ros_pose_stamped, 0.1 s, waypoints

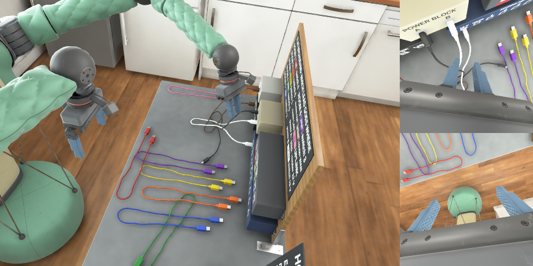R 619 -169 308, 0 0 -100, 0 -100 0, 110. L 964 213 155, 33 -19 -92, -52 -85 -1, 26. Camera 968 -635 902, -10 68 -72, 97 23 8
right_pose: {position: {x: 0.6194, y: -0.1686, z: 0.3079}, orientation: {x: 1.000, y: 0.000, z: -0.001, w: 0.000}}
right_gripper: {position: 0.1100}
left_pose: {position: {x: 0.9637, y: 0.2132, z: 0.1551}, orientation: {x: 0.944, y: -0.266, z: 0.188, w: 0.050}}
left_gripper: {position: 0.0259}

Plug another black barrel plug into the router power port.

right_pose: {position: {x: 0.6189, y: -0.1685, z: 0.3087}, orientation: {x: 1.000, y: 0.000, z: -0.001, w: 0.001}}
left_pose: {position: {x: 0.9499, y: 0.1975, z: 0.1493}, orientation: {x: 0.909, y: -0.359, z: 0.195, w: 0.079}}
